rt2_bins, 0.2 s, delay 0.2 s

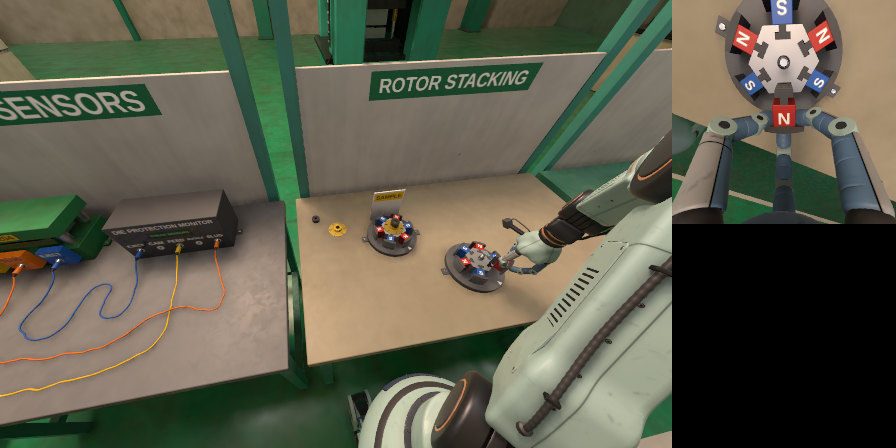R 292 -383 107, 8 4 -100, -5 -100 -5, 17, tips 0 -19 146, 17 10 146, -9 5 145. Base. Camera 47 196 700, 64 -12 -76, -18 -98 0

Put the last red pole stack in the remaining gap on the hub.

0 128 128 128 127 129 129 251 128 128 128 128 128 128 128 128 128 128 128 128
